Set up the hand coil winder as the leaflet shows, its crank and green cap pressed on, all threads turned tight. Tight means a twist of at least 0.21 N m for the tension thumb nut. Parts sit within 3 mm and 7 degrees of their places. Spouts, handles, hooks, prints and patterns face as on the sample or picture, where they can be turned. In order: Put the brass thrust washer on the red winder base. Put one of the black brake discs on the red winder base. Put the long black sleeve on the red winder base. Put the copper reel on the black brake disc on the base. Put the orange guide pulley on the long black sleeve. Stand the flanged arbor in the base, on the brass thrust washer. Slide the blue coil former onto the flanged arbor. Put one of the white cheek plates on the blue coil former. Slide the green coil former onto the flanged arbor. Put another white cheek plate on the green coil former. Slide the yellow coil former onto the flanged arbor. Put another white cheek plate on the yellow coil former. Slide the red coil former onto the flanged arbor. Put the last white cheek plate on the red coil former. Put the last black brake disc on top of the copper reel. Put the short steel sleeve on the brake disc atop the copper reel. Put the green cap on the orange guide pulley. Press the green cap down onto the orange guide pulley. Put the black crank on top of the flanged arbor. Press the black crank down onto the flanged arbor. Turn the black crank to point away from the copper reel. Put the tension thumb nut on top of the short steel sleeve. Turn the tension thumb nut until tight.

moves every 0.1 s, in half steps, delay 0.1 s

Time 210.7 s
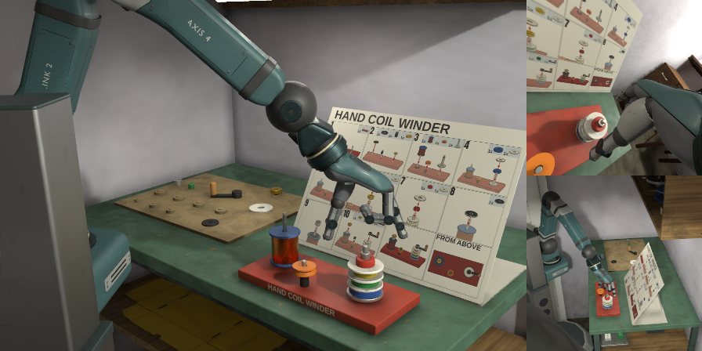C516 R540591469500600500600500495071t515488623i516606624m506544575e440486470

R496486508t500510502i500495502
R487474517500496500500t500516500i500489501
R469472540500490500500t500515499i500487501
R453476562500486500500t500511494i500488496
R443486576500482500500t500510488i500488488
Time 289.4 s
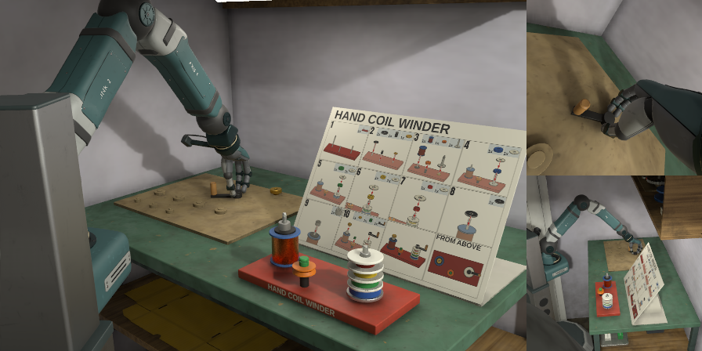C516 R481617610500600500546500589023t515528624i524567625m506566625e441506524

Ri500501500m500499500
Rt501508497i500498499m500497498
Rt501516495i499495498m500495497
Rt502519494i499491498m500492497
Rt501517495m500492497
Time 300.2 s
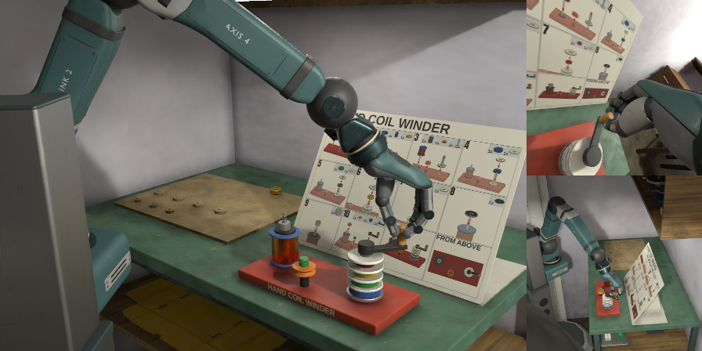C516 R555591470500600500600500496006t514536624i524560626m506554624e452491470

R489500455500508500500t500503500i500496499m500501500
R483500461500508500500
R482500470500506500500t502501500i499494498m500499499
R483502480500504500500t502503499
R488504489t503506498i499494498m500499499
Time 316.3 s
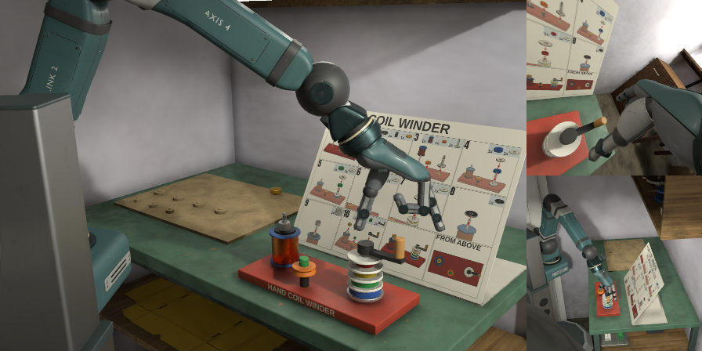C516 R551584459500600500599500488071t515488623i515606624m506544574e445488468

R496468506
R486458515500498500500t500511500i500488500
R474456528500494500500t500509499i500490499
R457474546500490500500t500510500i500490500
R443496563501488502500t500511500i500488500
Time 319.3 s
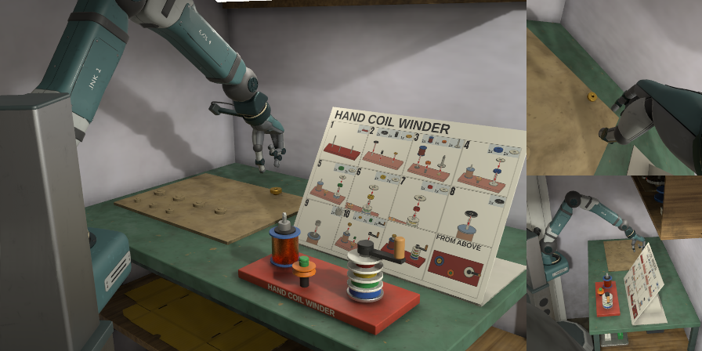C516 R503596593500600499561501579025t515519624i515575625m506543575e442495508

R516526596502492499500
R512542574502494499500
R508556550
R505552526
R501540510
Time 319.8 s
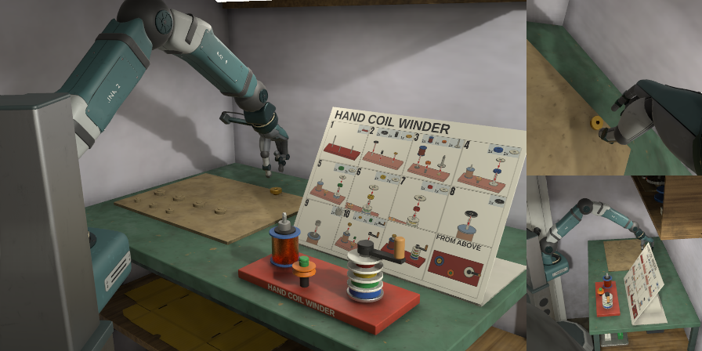C516 R506607613499600500557501582025t515519624i515575625m506543575e449509523

R501520504
hold
R500500500
hold
hold
R499516498
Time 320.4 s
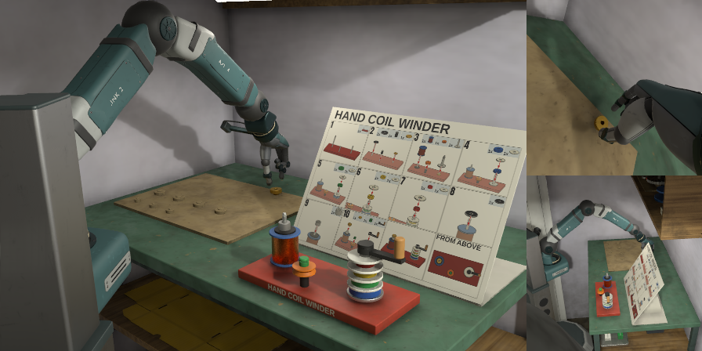C516 R507611613500600500557500582025t515519624i515575625m506543575e451512525

R499532498t500505500i500496500
R500536500
R500530500t500505500
R500516500t500504500i500496500
Rt500504500
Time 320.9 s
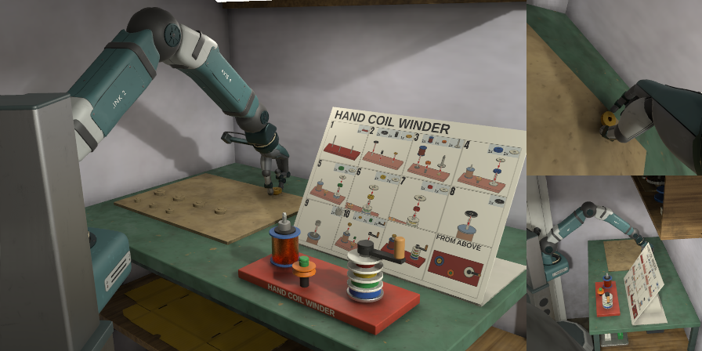C516 R506618613500600500557500582019t515524624i515571625m506543575e452515527

Rt500504500i500496500
Rt500504500i500496500
Rt500499500i500499500
Rt500505499i500496499m500500499
Rt501511497i501490497m500500497
Rt501516496i501486496
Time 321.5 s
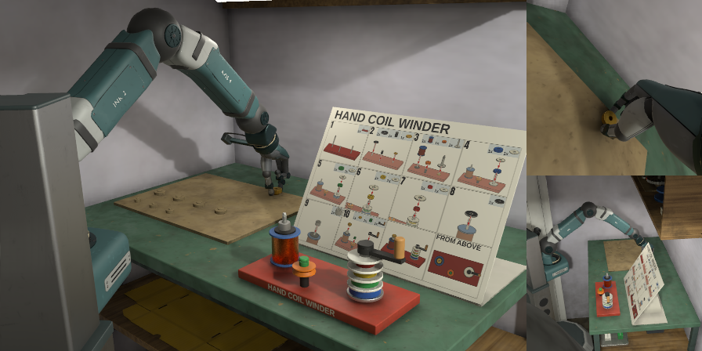C516 R506618613500600500557500582014t515527624i515568625m506543574e452515528

Ri502487496m500500497
Rt501515496i502486496m500500497
R499498498m500500497
R499484498m500500497
R500468494m500500497
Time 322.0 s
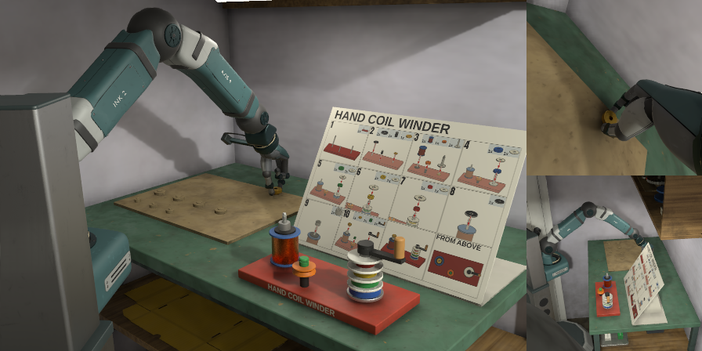C516 R506618613500600500557500582012t515528624i516567625m506544569e452515527

R499458473500502500500
R501450447500504500500m500500497
R502452423500508500500
R503460408500510500500m500500497
R502468400498512501500
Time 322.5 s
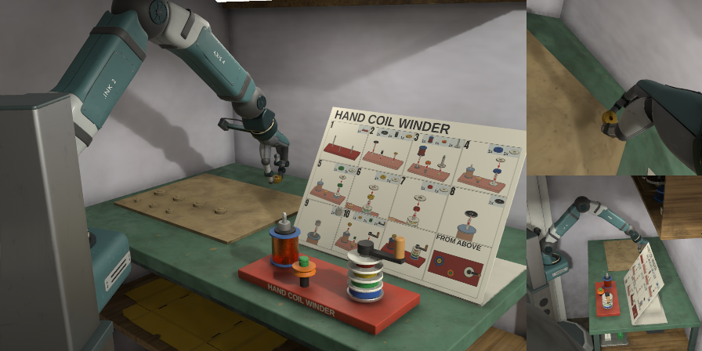C516 R506606600500600501561499580012t515528624i515567625m506544565e449505518

R505472397498512501500
R505472397498514501500m500501499
R505472397498514501500
R505472395498516501500
R505472395498516501500
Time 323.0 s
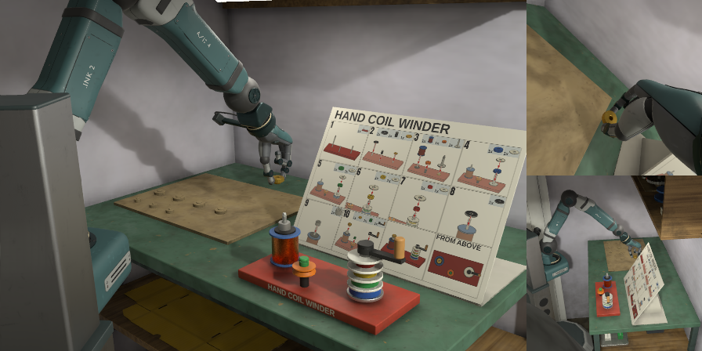C516 R507598572500600501570499571012t515528624i515567625m506544563e442492501

R505472397498516501500
R505472397498518501500
R506472394498520501500
R506472392498520501500
R506472392498522501500
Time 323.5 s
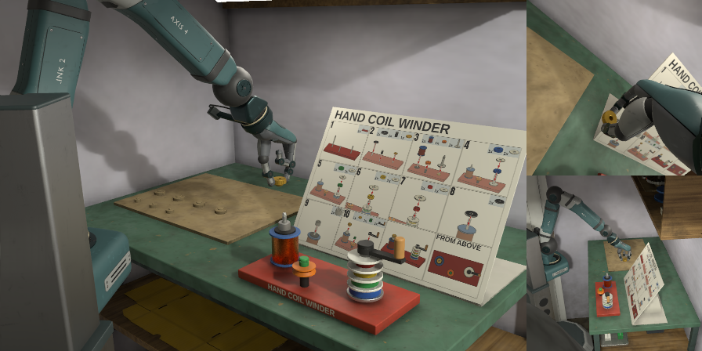C516 R507591544500600501581500558012t515528624i515567625m506545563e431485485

R506472392498522501500
R508472392498524501500
R506472394498524501500
R506474399498524501500
R506480405498524501500
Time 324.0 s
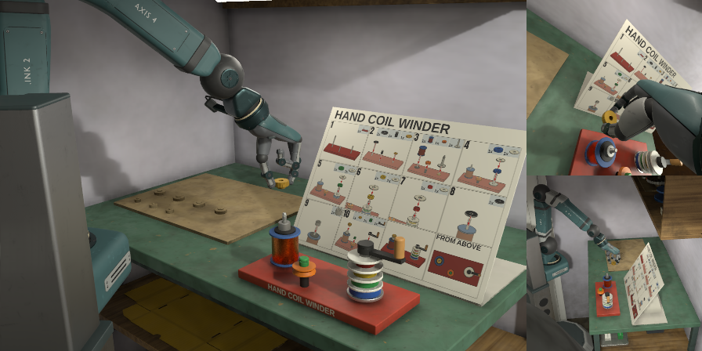C516 R508583517500600500592500540012t515528624i515567625m506545563e417482473

R505490429500518500500
R505498452498512501500
R506502473
hold
R503500497499500498500
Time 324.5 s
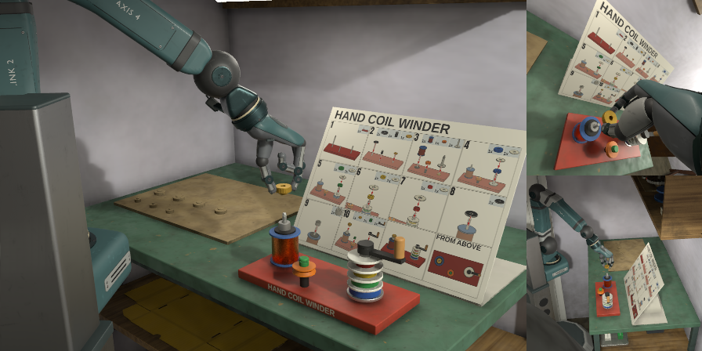C516 R509582504499600500596501528012t515528624i515567625m506545563e410482471

hold
hold
R499522498
R497544499
R500544500
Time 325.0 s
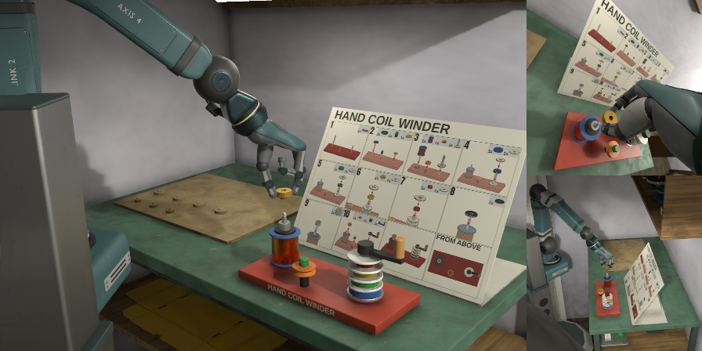C516 R509585503500600500596500528012t515528624i515567625m506545563e412482471

R500534500
R500528500
R500524500t501511497i501490498
R500514500t500504499i500496499
Rt500499500i500501500
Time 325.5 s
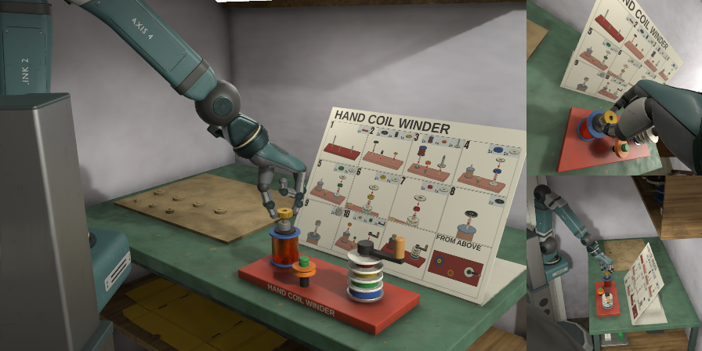C516 R509593503500600500596500528013t515528624i515567625m506545563e419482473

Rt500497500i500503500
Rt500495500i500505500
Rt500492500i500506500m500499505
Rt500494500i500503500m500498507
Rt500497500m500498507
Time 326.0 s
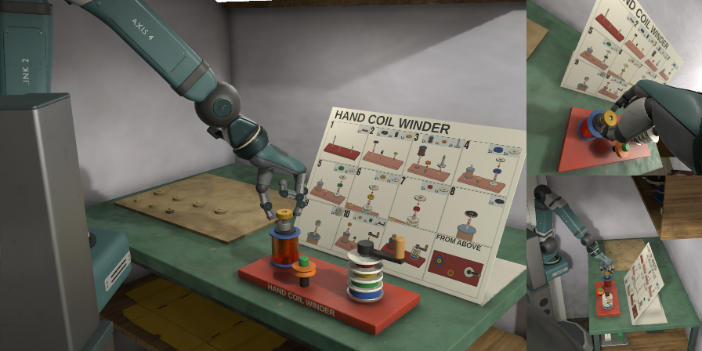C516 R509594503500600500596500528022t515521624i515573625m506544565e419482473

Rm500500506
Rm500501505
hold
hold
R508500504t500503500i500498500
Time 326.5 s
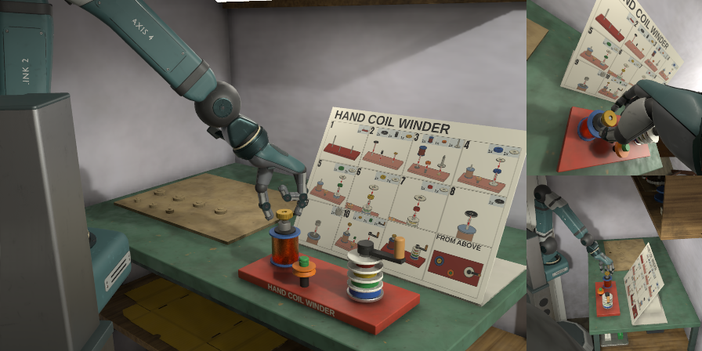C516 R509594503500600500596500528024t515520624i515574625m506543574e419482473

R515500508t501507499i501494499m500500498
R517500518500496500500t500503500i500498500m499500500
R515500526500494500500t500499500i500502500m500500501
R520500529
R527500523500498500500t501505500
